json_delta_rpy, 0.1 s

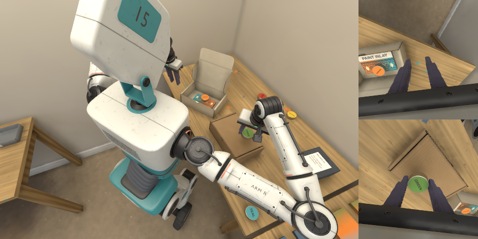R 316 -343 147, 24 7 -97, -9 99 4, 51. L 452 151 142, 18 -1 -98, 5 100 0, 37. Base. Camera -163 -337 794, 47 37 -80, 56 -83 -6

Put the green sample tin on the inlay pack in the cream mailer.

{"right": {"position": {"x": 13.4, "y": 23.3, "z": 4.9}, "rotation": {"roll": -0.2, "pitch": 0.0, "yaw": -0.5}, "grip": 0.37}}
